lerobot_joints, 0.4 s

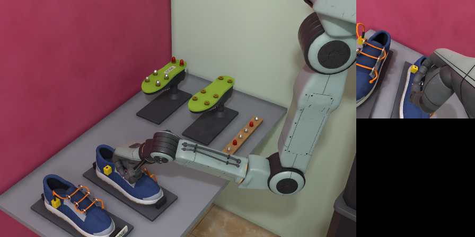R joints -37 0 110 -30 -75 46, 537 234 926, 16 5 -98, 97 -16 15, 0, tips 23 45 128, 25 65 130, 8 53 78, -14 51 69. Torso joints 739. Base. Camera -249 897 1928, 52 -60 -61, -76 -65 -1
{"j1.pos": -36.9, "j2.pos": 0.2, "j3.pos": 110.4, "j4.pos": -29.5, "j5.pos": -74.8, "j6.pos": 46.3, "grip.pos": 0, "thumb_x.pos": 22.6, "thumb_y.pos": 45.2, "thumb_z.pos": 128.2, "index_x.pos": 25.3, "index_y.pos": 64.6, "index_z.pos": 130.4, "middle_x.pos": 8.4, "middle_y.pos": 53.1, "middle_z.pos": 78.2, "ring_x.pos": -14.0, "ring_y.pos": 50.7, "ring_z.pos": 69.3, "t1.pos": 739.4, "forward.pos": 0.0, "left.pos": 0.0, "turn_left.pos": 0.0}

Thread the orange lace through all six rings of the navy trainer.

{"j1.pos": -35.4, "j2.pos": 9.4, "j3.pos": 110.0, "j4.pos": -37.4, "j5.pos": -99.6, "j6.pos": 66.5, "grip.pos": 0, "thumb_x.pos": 22.9, "thumb_y.pos": 50.8, "thumb_z.pos": 125.8, "index_x.pos": 26.4, "index_y.pos": 58.2, "index_z.pos": 127.1, "middle_x.pos": 8.4, "middle_y.pos": 54.3, "middle_z.pos": 76.0, "ring_x.pos": -14.0, "ring_y.pos": 51.7, "ring_z.pos": 68.3, "t1.pos": 739.3, "forward.pos": 0.1, "left.pos": 0.0, "turn_left.pos": 0.0}
